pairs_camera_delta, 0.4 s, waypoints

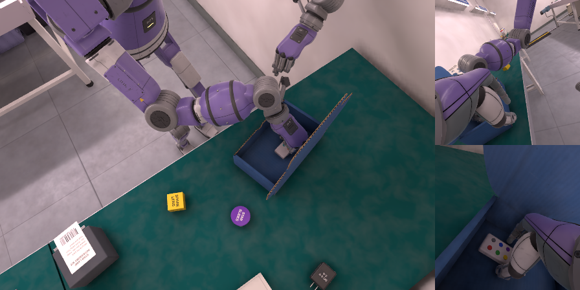R 229 -6 859, 10 37 92, 71 63 -33, 32, tips 15 14 124, 15 80 125, 7 43 71, -10 40 63. L 192 -231 839, -7 55 83, 68 -59 44, 10, tips 15 -29 124, 15 -65 125, 7 -43 74, -10 -40 66. Base. Camera 830, -10 -38 -92

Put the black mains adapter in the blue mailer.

R: position x=-1 y=-3 z=-7 grip=+2 thumb thumb_x=+0 thumb_y=-3 thumb_z=+0 index index_x=+0 index_y=+2 index_z=+0 middle middle_x=+0 middle_y=+1 middle_z=+3 ring ring_x=+0 ring_y=+0 ring_z=+3 | L: grip=+1 thumb thumb_x=+0 thumb_y=+0 thumb_z=+0 index index_x=+0 index_y=+1 index_z=+0 middle middle_x=+0 middle_y=-1 middle_z=-1 ring ring_x=+0 ring_y=+0 ring_z=-1 | base forward=+0 left=+0 turn_left=+0.0
